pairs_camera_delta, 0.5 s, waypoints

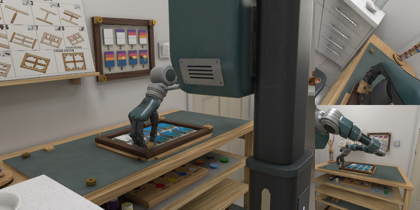R -34 114 913, 4 98 19, -70 16 -70, 26, tips 15 25 124, 24 66 125, 7 66 125, -10 43 56, -22 42 51. Base. Camera 357, -4 -98 -19

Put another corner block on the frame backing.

position x=+1 y=+18 z=+4 rotation rx=+0.0 ry=+0.2 rz=+0.0 grip=-14 thumb thumb_x=+1 thumb_y=+12 thumb_z=-3 index index_x=-1 index_y=-5 index_z=-1 middle middle_x=+0 middle_y=-4 middle_z=-1 ring ring_x=+0 ring_y=+0 ring_z=+0 little little_x=+0 little_y=+0 little_z=+0 | base forward=+0 left=+1 turn_left=+0.0
